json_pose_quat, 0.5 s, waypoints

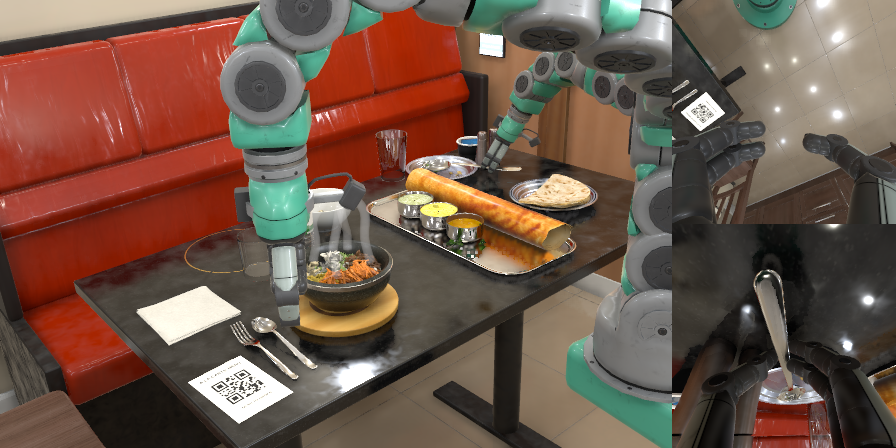R 946 -288 30, 36 28 -89, -59 81 1, 9, tips 0 -15 146, 12 13 147, -12 10 146. L 135 706 331, 0 0 -100, -90 44 0, 36, tips 0 27 129, 12 -26 131, -12 -26 130. Camera -463 977 711, 80 -44 -41, -51 -86 -7
{"right": {"position": [0.946, -0.288, 0.030], "rotation": [0.221, -0.300, 0.925, 0.078], "gripper": 0.009, "thumb": [0.000, -0.015, 0.146], "index": [0.012, 0.013, 0.147], "middle": [-0.012, 0.010, 0.146]}, "left": {"position": [0.135, 0.706, 0.331], "rotation": [0.002, -0.527, 0.850, 0.000], "gripper": 0.036, "thumb": [0.000, 0.027, 0.129], "index": [0.012, -0.026, 0.131], "middle": [-0.012, -0.026, 0.130]}}

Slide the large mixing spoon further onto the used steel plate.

{"right": {"position": [0.946, -0.287, 0.030], "gripper": 0.025, "thumb": [0.000, -0.022, 0.145], "index": [0.012, 0.021, 0.147], "middle": [-0.012, 0.021, 0.147]}, "left": {"index": [0.012, -0.026, 0.130]}}
